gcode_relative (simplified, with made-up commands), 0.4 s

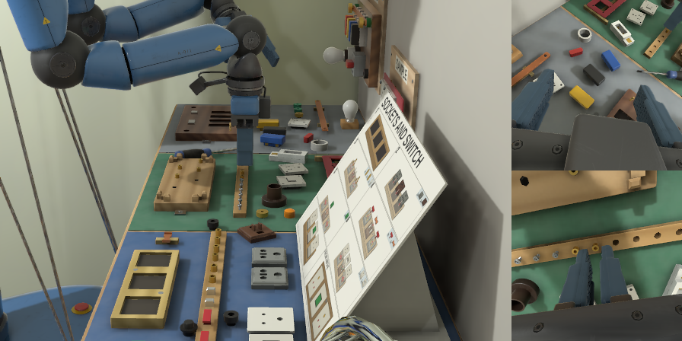R 469 -100 42, 0 -1 -100, 1 100 -1, 14. L 485 239 152, 44 -69 -57, -85 -53 0, 94. Base. Camera 483 -1483 510, 0 94 -34, 100 0 1

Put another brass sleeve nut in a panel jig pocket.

T1 G91 G1 X0.0 Y-0.3 Z-18.1
